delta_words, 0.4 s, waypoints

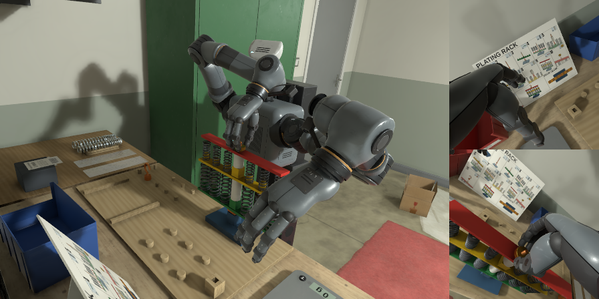R 65 291 769, 0 100 0, -75 0 -66, 22, tips 17 28 123, 25 65 124, 6 66 124, -14 43 56. L 99 313 424, -16 97 21, 80 0 60, 96, tips 17 13 122, 29 -106 123, 6 -107 125, -18 -107 121. Camera 1486, 2 38 93, 100 -6 0

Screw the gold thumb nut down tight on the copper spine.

R up 8 away 1 ccw 37 open 6t500496500i500504500m500503500r500499503 L left 1 up 1 away 1 tipaway 0
